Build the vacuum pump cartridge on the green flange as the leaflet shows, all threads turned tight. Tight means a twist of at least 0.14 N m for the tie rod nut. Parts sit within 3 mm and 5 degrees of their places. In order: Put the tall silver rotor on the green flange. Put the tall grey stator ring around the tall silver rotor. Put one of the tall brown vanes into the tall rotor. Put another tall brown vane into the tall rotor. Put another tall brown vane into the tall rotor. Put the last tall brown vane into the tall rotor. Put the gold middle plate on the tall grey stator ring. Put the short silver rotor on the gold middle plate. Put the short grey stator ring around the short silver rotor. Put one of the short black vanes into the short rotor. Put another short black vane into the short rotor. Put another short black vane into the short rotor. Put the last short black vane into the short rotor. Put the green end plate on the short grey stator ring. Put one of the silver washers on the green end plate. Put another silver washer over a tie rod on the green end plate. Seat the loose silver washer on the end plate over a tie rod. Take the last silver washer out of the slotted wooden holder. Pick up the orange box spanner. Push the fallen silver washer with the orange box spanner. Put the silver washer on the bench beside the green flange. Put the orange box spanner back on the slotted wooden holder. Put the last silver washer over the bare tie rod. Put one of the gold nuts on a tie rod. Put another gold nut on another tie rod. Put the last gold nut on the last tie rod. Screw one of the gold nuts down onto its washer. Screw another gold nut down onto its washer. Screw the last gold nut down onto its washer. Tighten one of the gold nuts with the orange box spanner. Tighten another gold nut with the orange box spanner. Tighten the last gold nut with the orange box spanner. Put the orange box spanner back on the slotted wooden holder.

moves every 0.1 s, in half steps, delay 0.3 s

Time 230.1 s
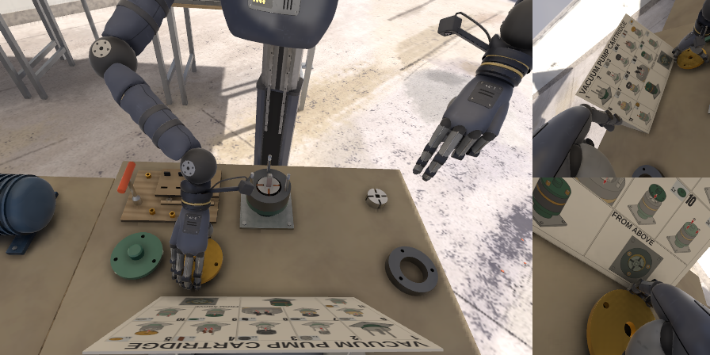C549 R476658328500600503488503401096t514498625i521616617m504617618r487614618l472608600e424583405 L583586345500600500562500578096t515512623i524395624m506394626r490460566l479461560e647516424

R501476502
R501472502
R499468503
R501460502
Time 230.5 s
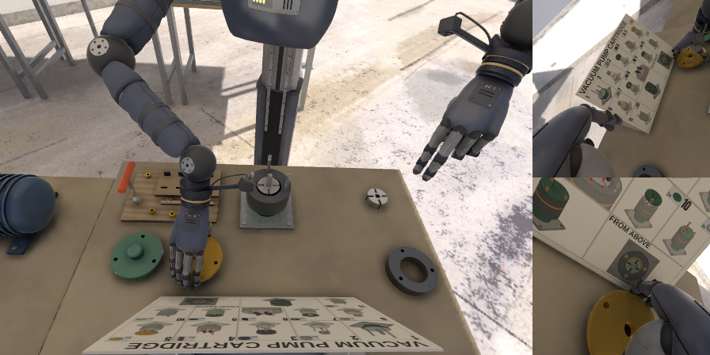C549 R476655328501600503488503401096t515498625i521616617m504617618r487614618l472609599e423582405 L583586345500600500562500578096t515512623i524395624m506394626r490460566l479461560e647516424

R502452503498502501500e488478493
R504446507e487474492
R508438509e486474493
R513432513e488476493
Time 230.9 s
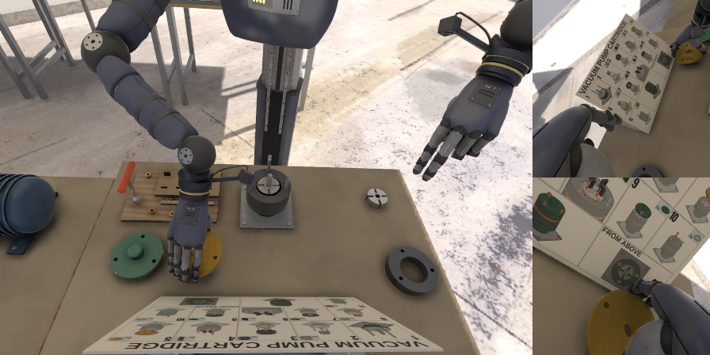C549 R476647328500600503487503401096t515498625i521616617m504617618r487614618l472609599e420578404 L583586345500600500562500578096t515512623i524395624m506394626r490460566l479461560e647516424

R519428521e488474493
R527426530e492474491
R538430542500502500500e498478489
R543438546e505484489
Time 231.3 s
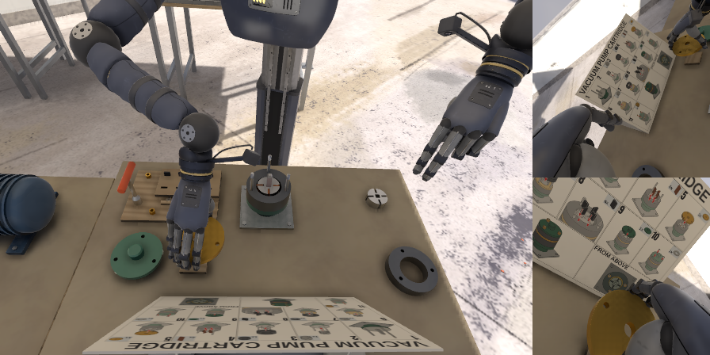C549 R479635331500600502487503401096t515498625i521616617m504617618r487614618l472609599e418573403 L583586345500600500562500578096t515512623i524395624m506394626r490460566l479461560e647516424

R531462532e507494493
Re504496495
hold
R497496499
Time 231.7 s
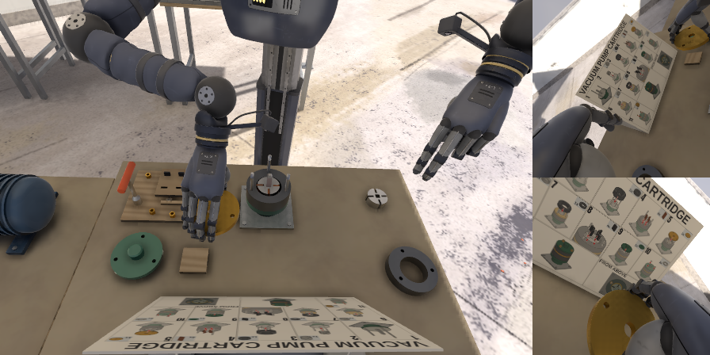C549 R487623339501600502486502401096t515498625i521616617m504617618r487614618l472609599e418570402 L583586345500600500562500578096t515512623i524395624m506394626r490460566l479461560e647516424

R504492507
R529482531
R554472558
R566474569e530504484
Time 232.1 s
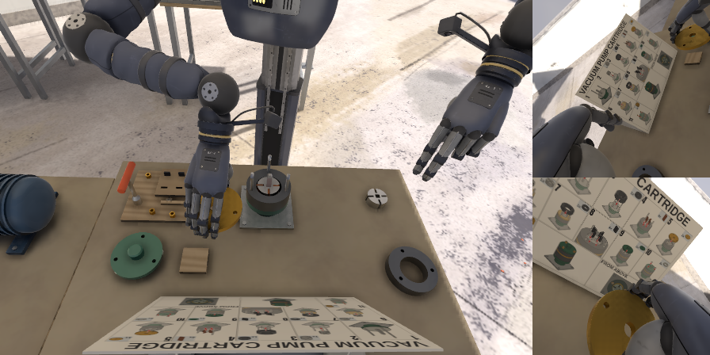C549 R487623340500600503486503401096t515498625i521616617m504617618r487614618l472609599e418570401 L583586345500600500562500578096t515512623i524395624m506394626r490460566l479461560e647516424

R565480567e536506482
R556486561e539510486
R549488554501502502500e540512487
R544488547e537510487
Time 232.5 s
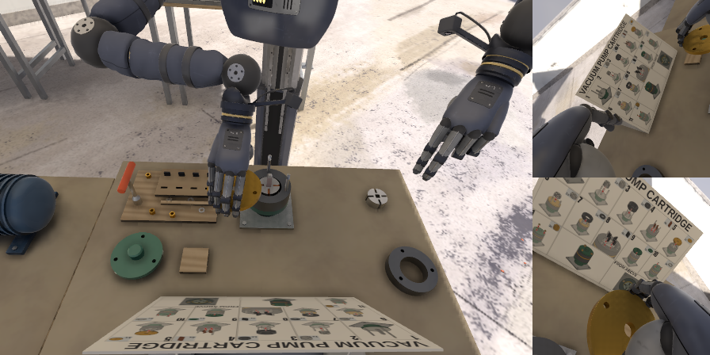C549 R500619353501600502486502401096t515498625i521616617m504617618r487614618l472609599e424572399 L583586345500600500562500578096t515512623i524395624m506394626r490460566l479461560e647516424

R540490545e535508488
R536492539i498480506m502487503r503491503e530508491
R529494531e527508494
R521502524e522508497
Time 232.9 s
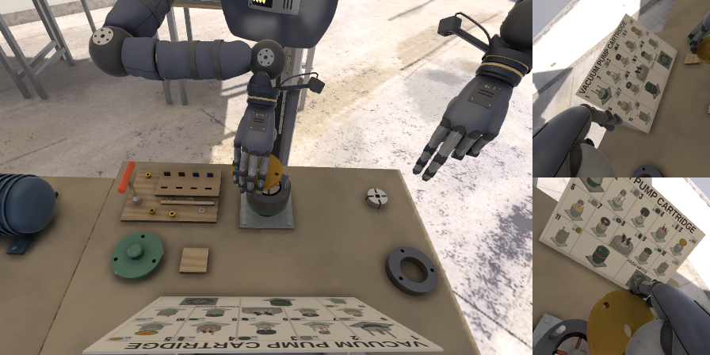C549 R509617364500600503485503401096t515498625i521616617m504617618r487614618l472609599e432575396 L583586345500600500562500578096t515512623i524395624m506394626r490460566l479461560e647516424

R514510517t499540499m501487503r503492502e513510501
R507514510e507508503
R502514503e502506503
Rr503491503e500502500
